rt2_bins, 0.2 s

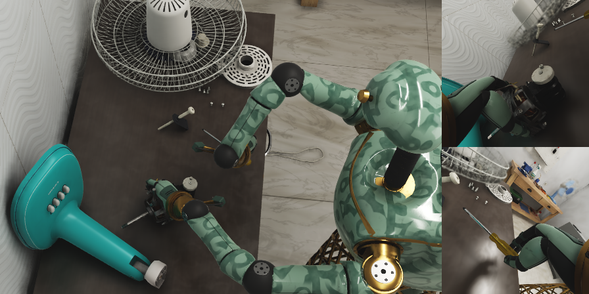R 359 -174 57, 3 -7 -100, -52 -85 4, 11, tips 13 26 104, 17 50 106, 4 49 105. L 531 -36 48, 15 -10 -98, -68 71 -18, 71, tips 4 1 104, 19 -84 106, 4 -81 105. Camera 373 714 1615, 2 -50 -86, -100 -9 3

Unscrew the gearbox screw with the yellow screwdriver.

0 123 129 125 131 127 100 255 128 128 128 128 128 128 128 128 128 128 128 128 128 128 128 78 128 128 128 128 128 128 128 128 128
